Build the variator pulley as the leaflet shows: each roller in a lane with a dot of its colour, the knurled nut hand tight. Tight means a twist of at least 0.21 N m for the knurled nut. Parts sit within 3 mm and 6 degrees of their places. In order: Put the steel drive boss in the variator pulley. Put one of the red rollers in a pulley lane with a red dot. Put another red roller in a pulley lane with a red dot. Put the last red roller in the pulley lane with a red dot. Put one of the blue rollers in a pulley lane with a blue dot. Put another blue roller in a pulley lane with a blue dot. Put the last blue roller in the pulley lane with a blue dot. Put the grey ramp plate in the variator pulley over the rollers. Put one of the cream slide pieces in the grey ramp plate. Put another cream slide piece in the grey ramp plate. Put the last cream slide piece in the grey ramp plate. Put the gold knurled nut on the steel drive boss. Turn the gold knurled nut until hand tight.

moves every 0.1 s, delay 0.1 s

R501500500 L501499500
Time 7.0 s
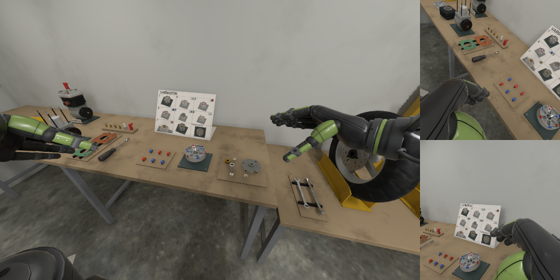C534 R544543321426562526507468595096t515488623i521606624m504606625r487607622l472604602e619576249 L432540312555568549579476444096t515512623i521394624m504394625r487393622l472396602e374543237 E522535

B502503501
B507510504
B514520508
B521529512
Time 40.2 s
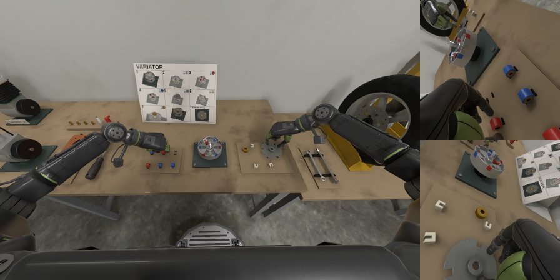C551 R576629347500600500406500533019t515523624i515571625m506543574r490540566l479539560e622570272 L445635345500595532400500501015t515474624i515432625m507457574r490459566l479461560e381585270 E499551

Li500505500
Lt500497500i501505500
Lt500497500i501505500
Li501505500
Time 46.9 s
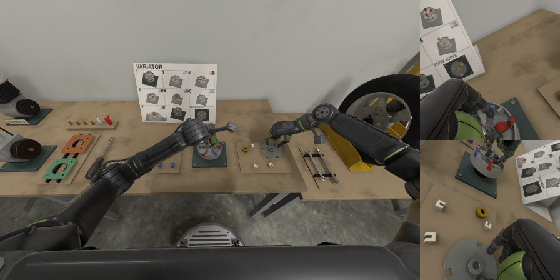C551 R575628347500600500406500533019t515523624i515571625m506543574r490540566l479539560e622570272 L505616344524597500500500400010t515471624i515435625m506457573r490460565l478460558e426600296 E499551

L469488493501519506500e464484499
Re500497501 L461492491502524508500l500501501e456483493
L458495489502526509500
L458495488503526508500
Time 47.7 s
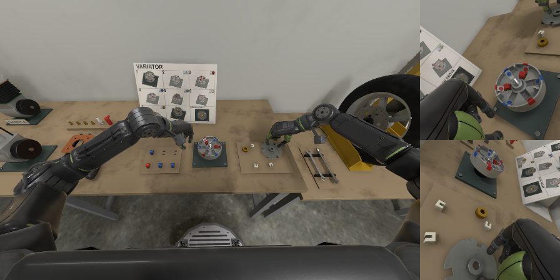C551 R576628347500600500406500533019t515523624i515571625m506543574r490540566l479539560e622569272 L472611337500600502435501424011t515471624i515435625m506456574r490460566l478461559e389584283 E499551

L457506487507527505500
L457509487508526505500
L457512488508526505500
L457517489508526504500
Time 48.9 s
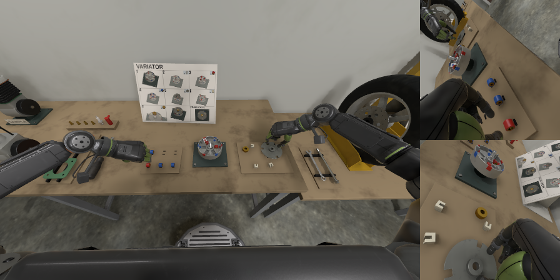C551 R576628347500600500406500533019t515523624i515571625m506543574r490540566l479539560e622569272 L431627327501595531400501501011t515471624i515435625m506456574r490460566l478461559e369567253 E499551

hold
hold
hold
L501499499
hold
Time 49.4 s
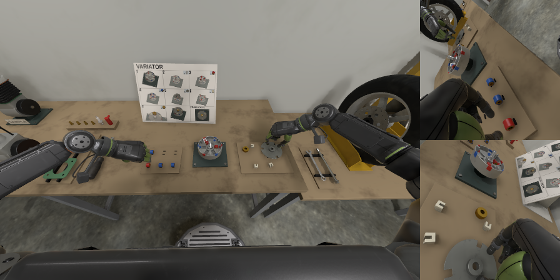C551 R576628347500600500406500533019t515523624i515571625m506543574r490540566l479539560e622569272 L431627327500595531400500501011t515471624i515435625m506456574r490460566l478461559e369567253 E499551

L501499499
hold
hold
L500508500500498500500t500504500i500496500
L500517500500496500500
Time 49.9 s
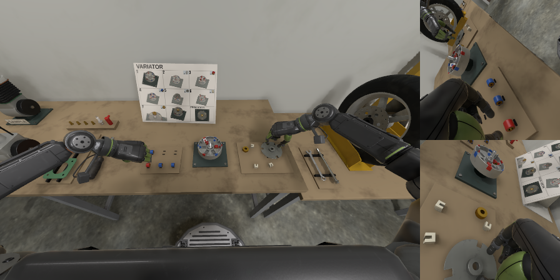C551 R576628347500600500406500533019t515523624i515571625m506543574r490540566l479539560e622569272 L431627328500595531400500501011t515471624i515435625m506456574r490460566l478461559e369568254 E499551

L500518499i500497500
L500515499
L500508499
L500502499
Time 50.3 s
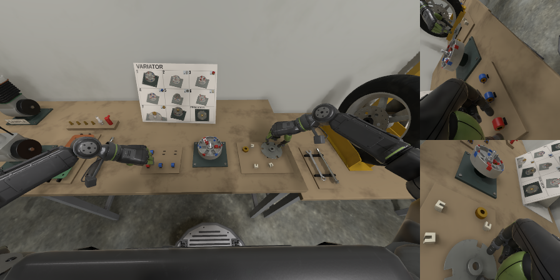C551 R576628347500600500406500533019t515523624i515571625m506543574r490540566l479539560e622569272 L431635327499595530400500498016t515475624i515431625m506456574r490460566l478461559e369571254 E499551

hold
hold
Lt500494500i500505500
hold
Li500505500
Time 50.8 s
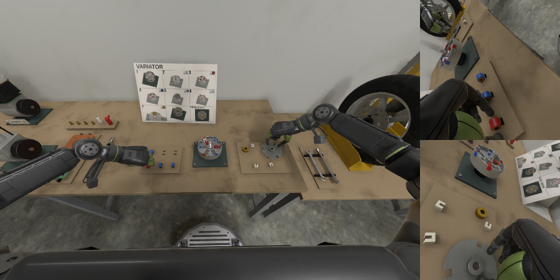C551 R576628347500600500406500533019t515523624i515571625m506543574r490540566l479539560e622569272 L431635327499595531400500498013t515473624i515433626m506456574r490460566l478461559e369571254 E499551

Lt500496500i500505500
Lt500496500i500505500
Lt500496500i500505500
Lt500496500i501506500
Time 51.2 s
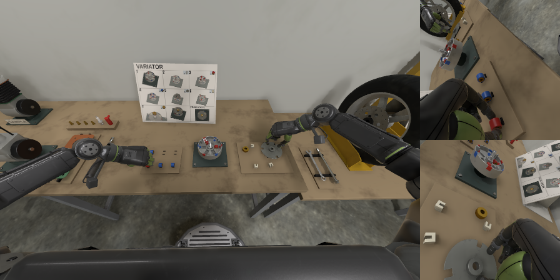C551 R576628347500600500406500533019t515523624i515571625m506543574r490540566l479539560e622569272 L431635327499595531400500498004t515467624i516440626m506456574r490460566l478461559e369571254 E499551

Lt500498499i500503499
Lt500493498i501508497m500500499r500500499l501500499
Lt501488496i502512495m500500497r500500497l501500497
Lt501485495i502513495
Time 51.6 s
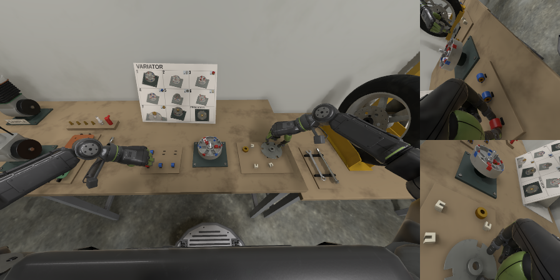C551 R576628347500600500406500533019t515523624i515571625m506543574r490540566l479539560e622569272 L431635328499595531400500498002t515467624i516442625m506456573r490460565l479461558e369571254 E499551

Lt502485495i502513495m500500497r500500497l501500497
L500497499m500500497r500500497l501499497
L501488499m500500497
L503478500m500500497r500500497l500500498
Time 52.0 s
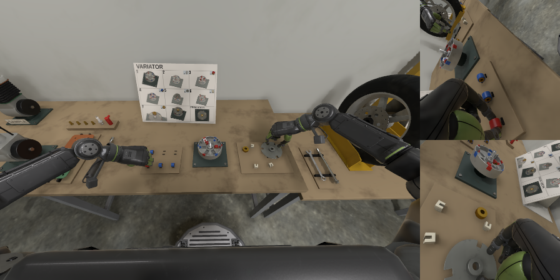C551 R576628347500600500406500533019t515523624i515571625m506543574r490540566l479539560e622569272 L431633327499595531400500498002t515466624i516442625m506456569r490460561l479460555e369570253 E499551

L513470502498503500500m500500497r500500497l500500498
L525467504496507500500
L534466506495509500500m500500497r500499497l500499498e512510533
L539468507494509500500
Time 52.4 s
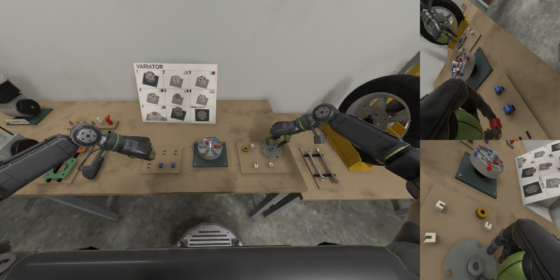C551 R576628347500600500406500533019t515523624i515571625m506543574r490540566l479539560e622569272 L441619329502597526400500507002t515466624i516442625m506456566r490460558l479460552e372572262 E499551

L543474508493510501500
R500499499 L546481508492511501500m500499497r499499499l500499499
L548486509492512501500
L549490509493512502500
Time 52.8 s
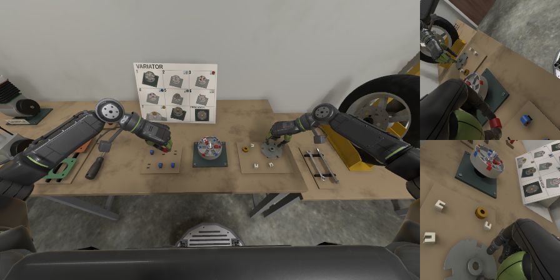C551 R576628347500600500406500533019t515523624i515571625m506543574r490540566l479539560e622569272 L461611332503599514403500523002t515466624i516442625m506455563r490459556l478459551e386578283 E499551

L551495509493512502500r500498499l500499500
L550499509493512502500
L550501509493512503500
L549502509493512503500
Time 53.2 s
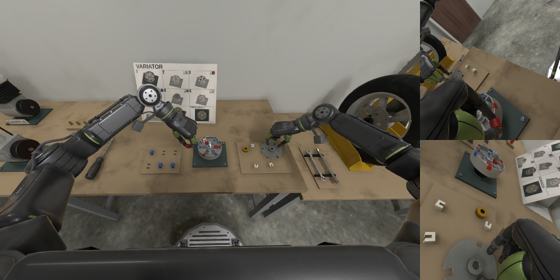C551 R576628347500600500406500533019t515523624i515571625m506543574r490540566l479539560e622569272 L484610336500600502409500541002t515466624i516442625m506455562r490457556l478458551e408579302 E499551

L539506507495510502500
L527511504497507501500
L512515501e516502505
L503516500e504503500
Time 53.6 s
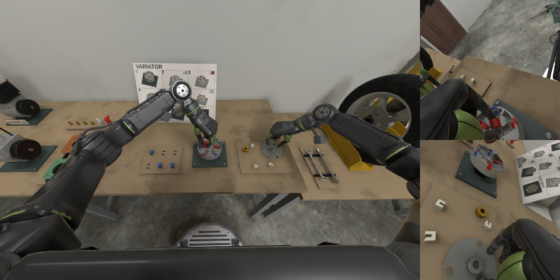C551 R575629347500600500406500533019t515523624i515571625m506543574r490540566l479539560e621569272 L496614338497600496414500551002t515466624i516442625m506455562r490457556l478458551e422579307 E499551

L498510499500500500500e501503499
hold
L500499499
hold
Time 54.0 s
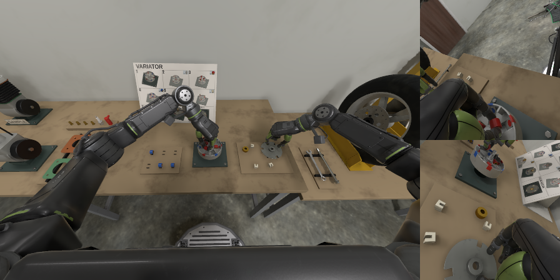C551 R575628347500600500406500533019t515523624i515571625m506543574r490540566l479539560e622569272 L497618338497600495414500551002t515466624i516442625m506455562r490457556l478458551e423580308 E499551

Lt502487496i502512496
L500501499t502489497i502510497
L501503500t502491497i502508497
L500505500i501508497
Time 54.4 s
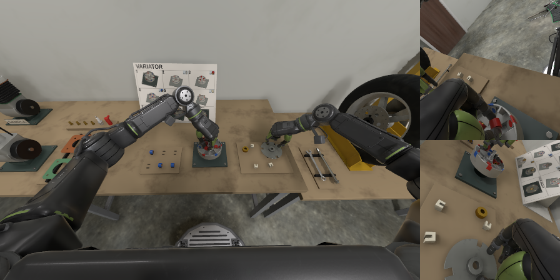C551 R575628347500600500406500533019t515523624i515571625m506543574r490540566l479539560e622569272 L497619338497600496414500551002t515466624i516442625m506455562r490457556l478458551e424580308 E499551

L499505500t501492498
L499504499i501508498
L499504499t501493498m500500501
L499504499i501507498
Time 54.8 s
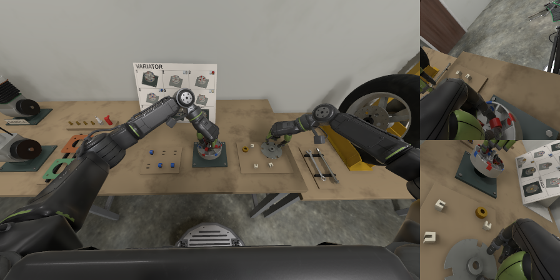C551 R575628347500600500406500533019t515523624i515571625m506543574r490540566l479539560e622569272 L497621339497600496414500551003t516466624i516441626m506455562r490457556l478458551e424581307 E499551

L500504499r500500501
L500503499
Lm500501501l501501501
hold
